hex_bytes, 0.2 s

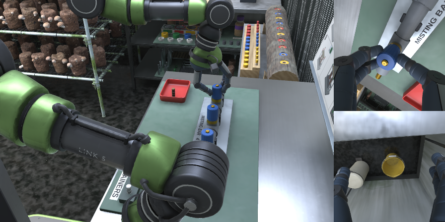R -42 530 294, 0 100 0, 98 0 -21, 126, tips 0 -75 146, 12 74 147, -12 74 147. L 128 503 812, 31 95 4, -94 31 -13, 21, tips 0 20 144, 12 -18 146, -12 -18 146. Base. Camera 617, -2 58 81, 100 4 0

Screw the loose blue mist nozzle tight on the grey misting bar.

8008008008008008000008008008008008008008008008007FB7FC8048039A9D0CF438007DA7E68008277ED8008217ED800800800
